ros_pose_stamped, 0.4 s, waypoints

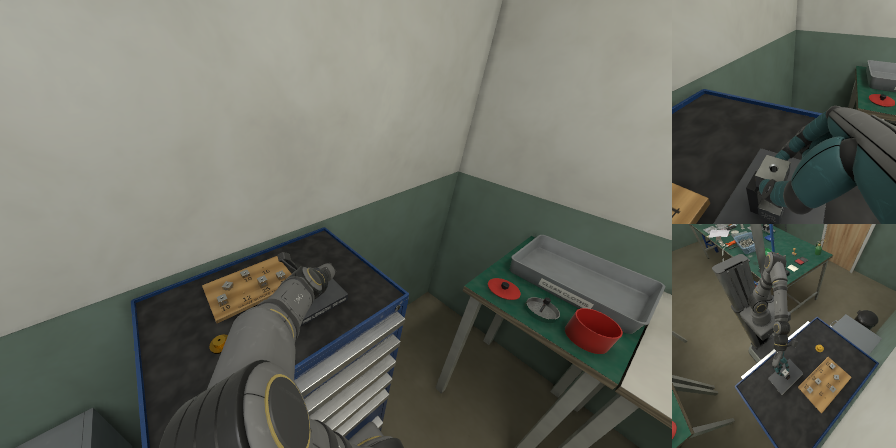R 486 -158 100, 67 0 -74, -2 -100 -1, 10, tips 12 23 104, 13 54 105, 5 38 53. Base. Camera 13 107 606, 69 -49 -53, -58 -82 0
pose: {position: {x: 0.4855, y: -0.1576, z: 0.0997}, orientation: {x: -0.932, y: 0.009, z: -0.362, w: 0.004}}
gripper: {position: 0.0100}
thumb: {thumb_x: 0.0123, thumb_y: 0.0233, thumb_z: 0.1037}
index: {index_x: 0.0128, index_y: 0.0543, index_z: 0.1046}
middle: {middle_x: 0.0054, middle_y: 0.0376, middle_z: 0.0530}
base: {forward: 0.0000, left: 0.0000, turn_left: 0.000}

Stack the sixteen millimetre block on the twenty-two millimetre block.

pose: {position: {x: 0.4859, y: -0.1573, z: 0.0872}, orientation: {x: -0.932, y: 0.009, z: -0.362, w: 0.004}}
gripper: {position: 0.0000}
thumb: {thumb_x: 0.0138, thumb_y: 0.0380, thumb_z: 0.0993}
index: {index_x: 0.0152, index_y: 0.0393, index_z: 0.0997}
middle: {middle_x: 0.0054, middle_y: 0.0376, middle_z: 0.0529}
base: {forward: 0.0001, left: -0.0001, turn_left: 0.000}
